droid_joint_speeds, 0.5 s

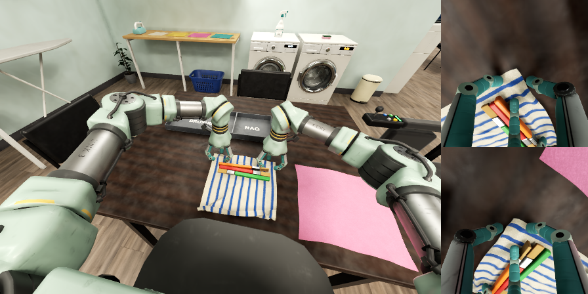R joints 79 19 -84 75 -136 109 20, 576 -98 16, 0 0 -100, -100 0 0, 46, tips 0 -31 147, 27 16 147, -27 15 146. L joints 91 21 -104 77 -114 91 29, 576 114 15, 0 0 -100, 100 1 0, 46, tips 0 31 146, 27 -15 146, -26 -15 146. Torso joints 243. Base. Camera 107 17 537, 70 14 -70, 20 -98 0

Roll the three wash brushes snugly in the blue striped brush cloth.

[-0.01, 0.00, 0.00, -0.01, 0.00, -0.01, 0.00, 0.79, 0.000, 0.019, 0.000, -0.014, -0.008, 0.001, 0.013, -0.007, 0.000, -0.01, -0.01, 0.00, -0.02, 0.00, 0.00, -0.01, 0.77, 0.000, -0.015, 0.000, -0.013, 0.007, 0.000, 0.013, 0.007, 0.000, 0.000, 0.000, 0.000, 0.000]
